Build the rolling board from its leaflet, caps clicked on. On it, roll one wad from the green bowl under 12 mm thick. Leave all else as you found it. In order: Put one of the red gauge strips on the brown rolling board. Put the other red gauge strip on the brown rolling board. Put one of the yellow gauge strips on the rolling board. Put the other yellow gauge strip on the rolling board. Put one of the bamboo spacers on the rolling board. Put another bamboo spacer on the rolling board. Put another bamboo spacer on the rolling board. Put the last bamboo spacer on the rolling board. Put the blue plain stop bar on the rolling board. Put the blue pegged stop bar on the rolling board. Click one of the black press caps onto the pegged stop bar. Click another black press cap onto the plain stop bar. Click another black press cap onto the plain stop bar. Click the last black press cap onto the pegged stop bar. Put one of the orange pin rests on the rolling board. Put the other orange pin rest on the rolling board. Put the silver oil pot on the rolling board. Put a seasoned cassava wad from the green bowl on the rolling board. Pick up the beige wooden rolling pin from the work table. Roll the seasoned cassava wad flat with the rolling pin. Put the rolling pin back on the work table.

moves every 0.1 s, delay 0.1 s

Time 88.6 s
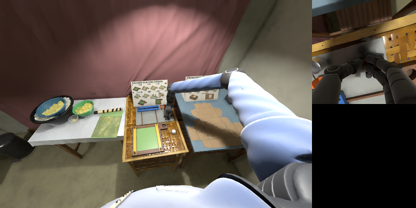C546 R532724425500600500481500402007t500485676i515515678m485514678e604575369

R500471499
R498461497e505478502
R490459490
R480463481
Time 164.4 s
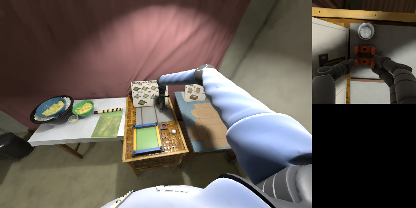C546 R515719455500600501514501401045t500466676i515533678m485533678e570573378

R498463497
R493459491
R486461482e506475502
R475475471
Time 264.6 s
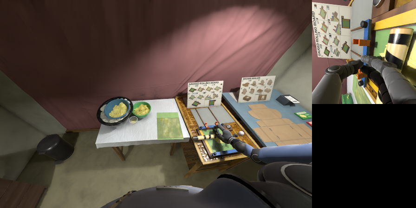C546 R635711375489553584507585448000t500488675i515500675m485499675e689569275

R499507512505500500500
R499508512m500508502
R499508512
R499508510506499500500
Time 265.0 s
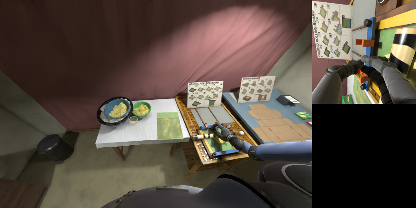C546 R634711380489553584507585448000t500488676i515501675m485500675e688569277

R501508501
R502508490505500500500
R503507483
R504508482
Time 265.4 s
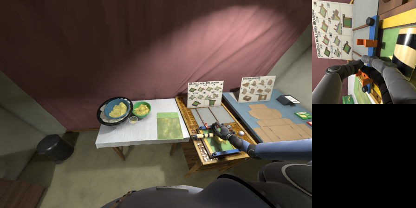C546 R634711379489553584506585448000t500488676i515501675m485500675e689569276

R505508483504499500500m500508502
R505508484
R504508485503499499500i500507502
R504508484501499499500
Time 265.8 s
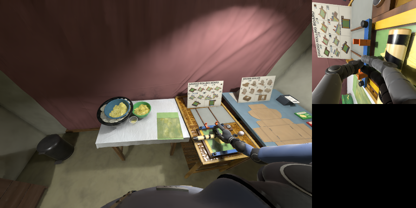C546 R635711373489553584506585447000t500488676i515500675m485500675e689568274

R504508484500499499500
R504507483499499499500
R504507483499499499500t500500499
R504507484498499499500
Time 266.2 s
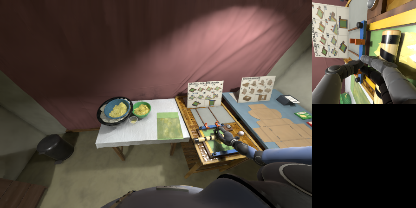C546 R636711367489557581507582443000t500488676i515500675m485499675e690565270

R504507484497500499500
R504507484496500498500
R503508483495499498500t500501500
R503508483493499498500m500511504
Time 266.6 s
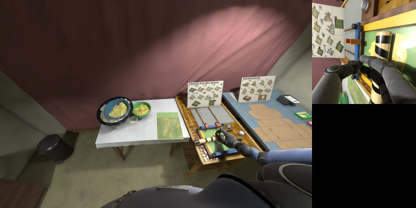C546 R637711361490563577509578438000t500486675i515498674m485498674e691560266

R503507484493500499500
R503507486493500499500
R503506487493499498500t500501500
R502505490494499498500
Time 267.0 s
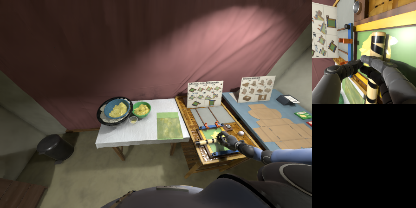C546 R638713354491571570509570430000t500487675i515500674m485499674e692556261

R500504498499500500500
R499503508505500501500
R498503514508500501500
R498503516509500500500i500507503
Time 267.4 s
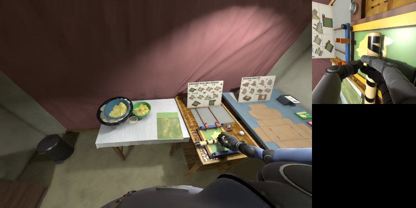C546 R638712355490570570509571430000t500487675i515500674m485500674e692557263

R498504517510500500500
R498505517510500501500
R498506517509500501500
R498507517508500500500
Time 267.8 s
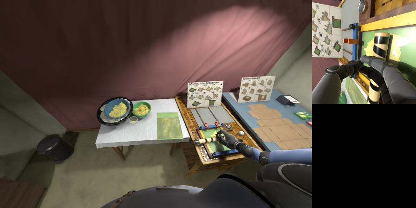C546 R637711362489562578508579439000t500487675i515499674m485499673e691562268

R498507516507500500500
R498506514507500500500m500511504e494518520
R500507508
hold
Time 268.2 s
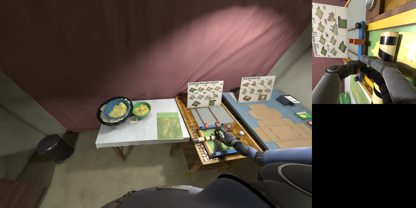C546 R636711368489556582507583445000t500486675i515499674m485498674e690566272

R501507501
hold
hold
R500507506504499500500
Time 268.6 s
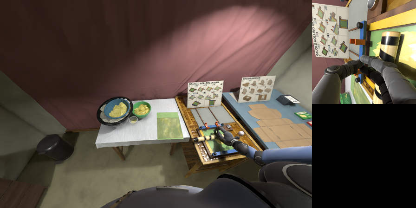C546 R636711369489556582507583445000t500486675i515499674m485498674e690566272

R499506512506499500500
R499507516506500500500i500508503
R499507516506500500500
R499507516
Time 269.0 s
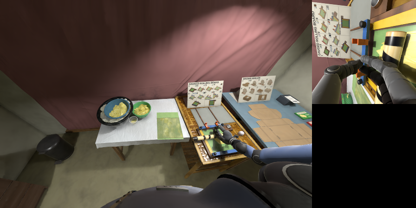C546 R635710374489553584506585448000t500486675i515499674m485499674e689568276

R499507516i500507503
R499508516
R499508514505499500500
R501508504i500505502
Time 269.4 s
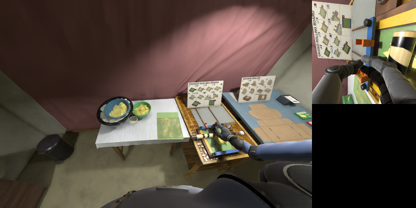C546 R634710381489553584506585448000t500487675i515501675m485500675e688569278

R503508493
R504508486
R504508484505499499500
R504508484504499499500m500509503
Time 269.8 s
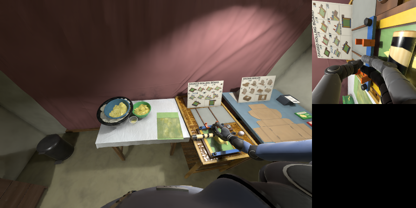C546 R634710378488553584506585447000t500487675i515501676m485500675e689568276

R504507484
R504507484502499499500
R504507484501499498500i500505502
R504507484500499498500i500506502
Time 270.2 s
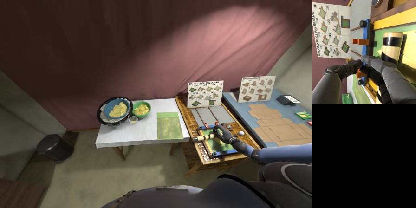C546 R635711371488554583506584446000t500486676i515500675m485499674e690567273

R504507484499500499500
R504507484498500499500
R504507483498499499500
R504507483497499498500
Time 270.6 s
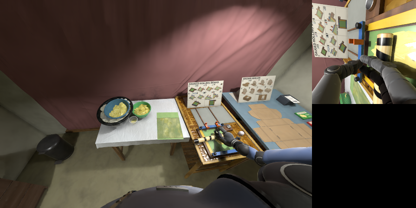C546 R636711365489558581507582443000t500486676i515498675m485498674e691564269

R503507484495500498500
R503507485494500498500
R503507485493499498500
R503507485493499499500
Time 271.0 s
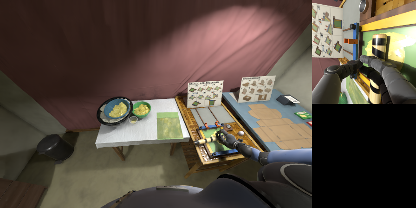C546 R637712359490565576509576436000t500486676i515498674m485497673e692559265

R503506486493500499500
R503505487493500498500
R502502488493499498500
R501496492495499499500
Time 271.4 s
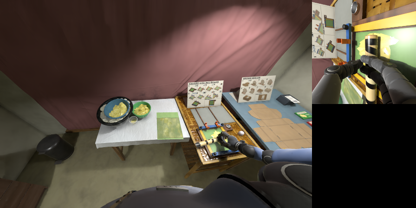C546 R638713353491573568510569428000t500486676i515499675m485499673e692555260

R499490496497500499500
R497486498496500499500
R495484499492500499500t500505498i500498499m500499500e502490485
R494487499487500498500t500498499i500505500m500505500e501492488
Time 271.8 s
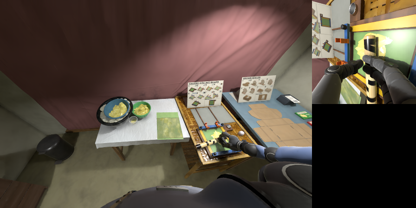C546 R637709351491577563511564424000t500487675i515505677m485508677e692550254

R492491498484500498500t500484501i500519501m500518501e500497496
R492493498482500497500t500474502i500528501m500526501
R492494499481500497500t500478502i500525501m500523501
R492494499481500497500
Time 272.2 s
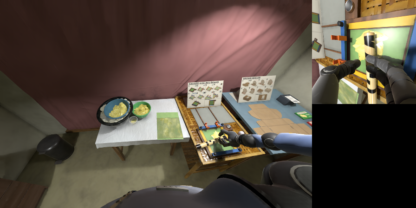C546 R635706350494589544513545412033t500470676i515525678m485526678e693550255

R492495499482500497500t500496500
R492495499482500497500i500502500
R492495499481500497500
R492495499481501497500t500501500m500499500
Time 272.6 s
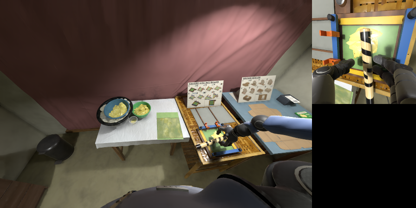C546 R632705349497598521514521403050t500463676i515535678m485535678e691555266

R492495499482501497500m500499500
R494496499488500497500
hold
hold
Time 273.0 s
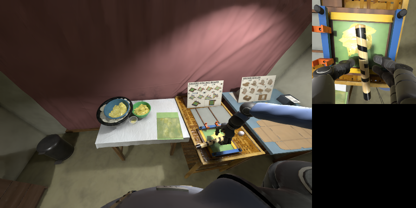C546 R629703348500600501514501401048t500464676i515535678m485535678e689559276

hold
R492503498499497500500
R485508497499495500500
R479511496500493500500
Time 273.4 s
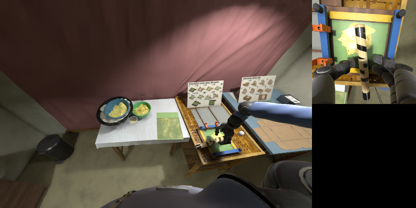C546 R627705348500600500517500401048t500464676i515535678m485535678e688561280

R477512495500492500500
R481514496500493500500
R487516497500495500500
R493515497
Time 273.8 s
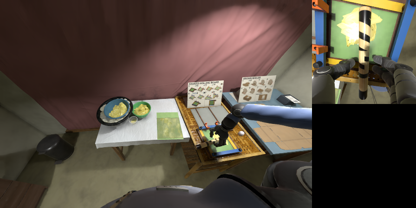C546 R620711347500600500527500404048t500464676i515535678m485535678e686565285

R497514498500499500500
R499513499e496503509
R499511499e497502507
R499505500
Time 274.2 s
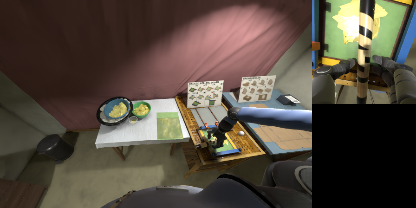C546 R618718346500600499529499404048t500464676i515535678m485535678e684567289

hold
hold
Rt500504500i500496500m500495500
Rt500505500i500495500
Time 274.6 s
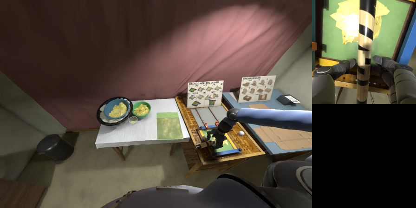C546 R618719346500600499529499404048t500464676i515535678m485534678e684568289

Rm500495500
Rt500505500i500495500m500495500
Rt500504500i500495500m500495500
Rt500504500m500495500
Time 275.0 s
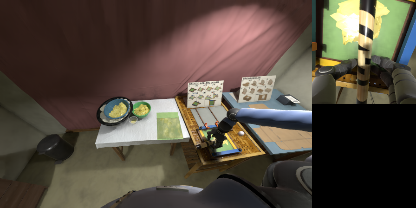C546 R618719346500600499529500404036t500470676i515529678m485528678e684568289

Rt500499500i500501500m500499500
Rt500506498i500496499m500495498
Rt500512496i500491497m500490497
Rt500517494i500487496m500487495
R499498499m500487496
R499493499m500487496
R499487499t500515495
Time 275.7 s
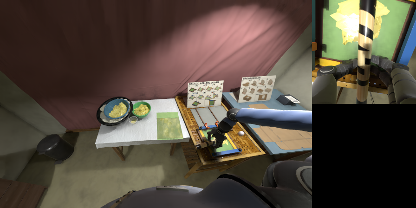C546 R618719346500600499529499404031t500473676i515526677m485526678e684567288

R499484499
R499482499
R498475500
R499467501
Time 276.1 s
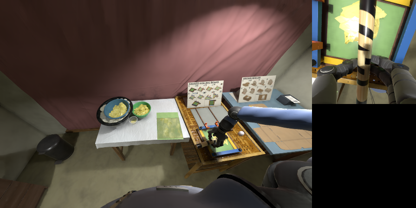C546 R618712346500600500529500404031t500473676i515526677m485526678e685565285

R499462502
R498462502
R498467501
R499475501
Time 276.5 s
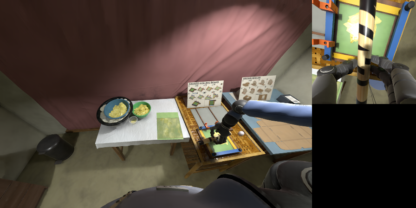C546 R618697348500600500529500404031t500473676i515526677m485526678e687560281

R499486500
hold
hold
R489499509
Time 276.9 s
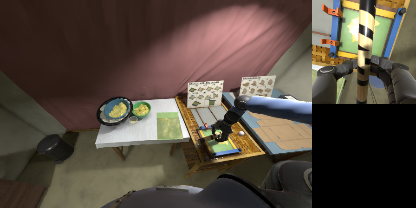C546 R618693348500600500529500404031t500473676i515526677m485526678e688560280

R477499520500501500500
R467500529
R462500534500501499500e480514547
R460500536500502499500e477513549
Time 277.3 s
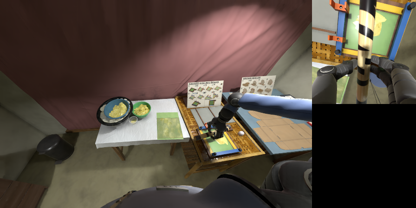C546 R608693358500600499528499404031t500473676i515526677m485526678e681565296

R459499536e475511548
R460500535501501500500
R460500535501502500500
R460500535
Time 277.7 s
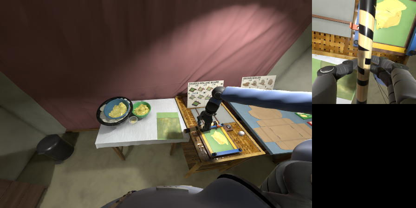C546 R592694373500600499525499403031t500473676i515526677m485526678e670570316

R460500535500501500500
R460500535500501500500
R460500536501502500500
R460499536e463501539
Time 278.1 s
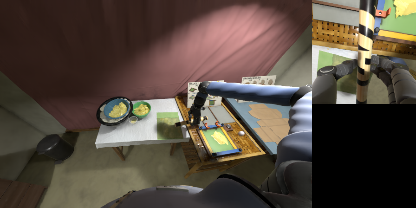C546 R575695389500600499523499403031t500473676i515526677m485526678e656575333

R460499535501501499500e461492540
R460499535501502500500e460496537
R460500535501502500500e460505532
R461500535e460507529
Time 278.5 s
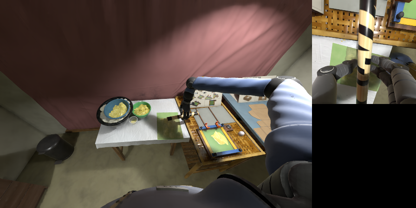C546 R558696405500600499520499402031t500473676i515526677m485526678e639574350

R460500535501501500500e458506528
R461503534501502500500e456507527
R463507533
R468515528501501500500
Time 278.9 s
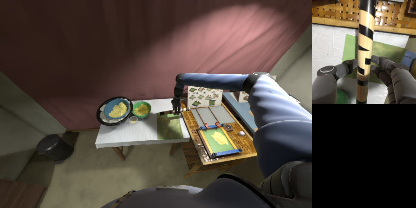C546 R542698421500600499519499402031t500473676i515526677m485526678e620576361

R474522523
R480529518
R485531514
R489528510
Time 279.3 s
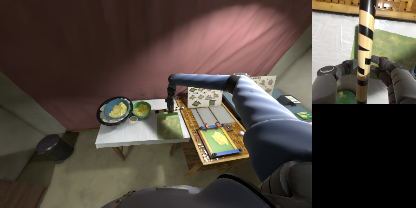C546 R532709431500600498518498402031t500473676i515526677m485526678e606584366

R492522507
R496511503
hold
hold
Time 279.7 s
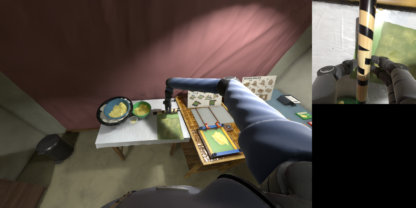C546 R529718434500600499518499402031t500473676i515526677m485526678e602587367

R500498498
hold
hold
R499498499
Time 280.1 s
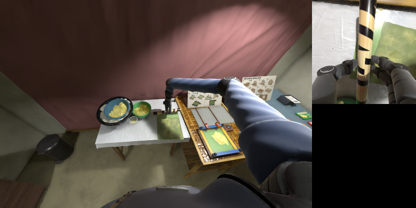C546 R529718434500600500518499402031t500473676i515526677m485526678e602587367

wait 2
R494502504
R489507509
R485510512
R485510513501500500500
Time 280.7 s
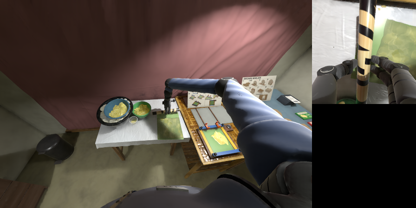C546 R527720436500600499518499402031t500473676i515526677m485526678e598589368

R489511510
R493512506
R497511502
R499509499t500512497i500491498m500490497
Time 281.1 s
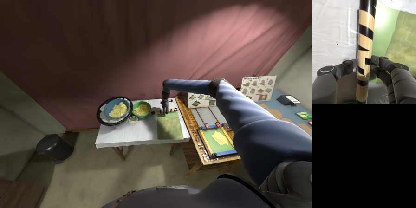C546 R523727441500600500518500402031t500473676i515526677m485526678e589593369

R500505499t500504499i500497499m500497499
Rt500499500i500501500m500501500
Rt500498500i500502500m500502500
Rt500497500i500503500m500503500
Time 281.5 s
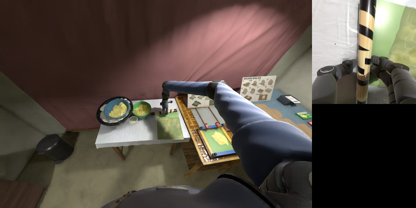C546 R522729441500600500518500402034t500471676i515528678m485527678e589594369

Rt500496500i500504500m500504500
Rt500496500i500504500m500505500
Rt500497500i500503500
Rt500498500i500502500
